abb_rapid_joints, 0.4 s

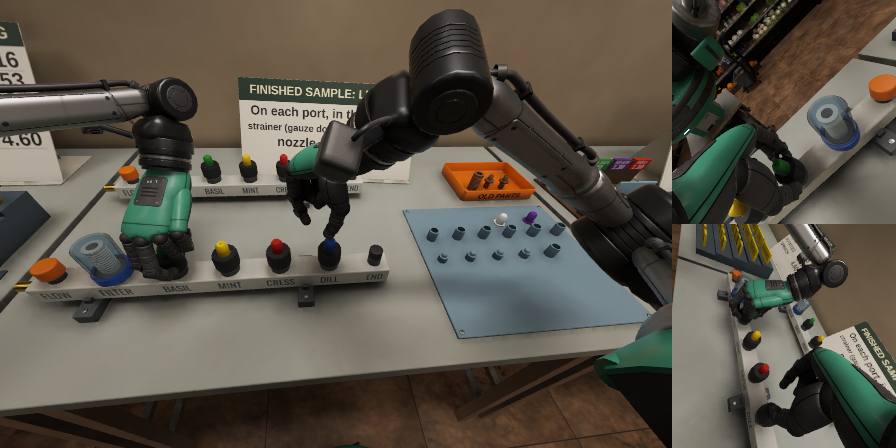R joints 71 54 -42 137 73 -90 37, 393 -98 167, 0 0 -100, 82 57 0, 13, tips 15 27 125, 15 67 125, 7 43 74, -10 40 66, -22 39 60. L joints 112 21 -109 76 124 -112 -148, 464 113 82, 1 0 -100, 93 -38 1, 28, tips 19 -25 124, 23 -70 125, 5 -67 125, -10 -43 56, -22 -42 51. Torso joints 221. Base. Head -19 36. Camera 149 -29 409, 67 -26 -69, -32 -95 5
T_ROB_R: MoveAbsJ [71.3,53.7,-42.5,137.4,72.9,-89.9,37.5], vmax, fine, tool0;
T_ROB_R: g_MoveTo 12.7;
T_ROB_R: Set_thumb [15.1,27.3,124.6];
T_ROB_R: Set_index [15.3,66.8,125.1];
T_ROB_R: Set_middle [6.6,43.2,73.8];
T_ROB_R: Set_ring [-10.2,39.9,65.9];
T_ROB_R: Set_little [-21.7,38.7,59.8];
T_ROB_L: MoveAbsJ [112.2,20.9,-108.7,76.3,124.3,-111.6,-148.3], vmax, fine, tool0;
T_ROB_L: g_MoveTo 28.4;
T_ROB_L: Set_thumb [19.1,-25.1,124.0];
T_ROB_L: Set_index [23.3,-70.2,125.4];
T_ROB_L: Set_middle [4.7,-66.8,124.6];
T_ROB_L: Set_ring [-10.0,-43.0,55.8];
T_ROB_L: Set_little [-21.8,-41.6,50.9];
Set_torso [220.8];
Set_base [0.0,0.0,0.0];
Set_head [-18.9,35.5];

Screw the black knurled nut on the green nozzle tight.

T_ROB_R: MoveAbsJ [71.4,53.6,-42.6,137.3,72.8,-89.9,37.5], vmax, fine, tool0;
T_ROB_R: Set_thumb [15.0,26.8,124.6];
T_ROB_R: Set_index [15.2,66.6,125.1];
T_ROB_R: Set_middle [6.6,43.3,73.9];
T_ROB_R: Set_ring [-10.3,39.9,65.8];
T_ROB_R: Set_little [-21.4,38.7,59.8];
T_ROB_L: MoveAbsJ [112.2,20.9,-108.8,76.4,123.7,-111.9,-149.1], vmax, fine, tool0;
T_ROB_L: g_MoveTo 30.0;
T_ROB_L: Set_thumb [19.3,-23.6,124.2];
T_ROB_L: Set_index [23.4,-71.9,125.5];
T_ROB_L: Set_middle [4.5,-68.2,124.6];
T_ROB_L: Set_ring [-9.9,-42.6,55.8];
T_ROB_L: Set_little [-21.5,-41.6,50.9];
Set_base [0.0,0.1,0.0];
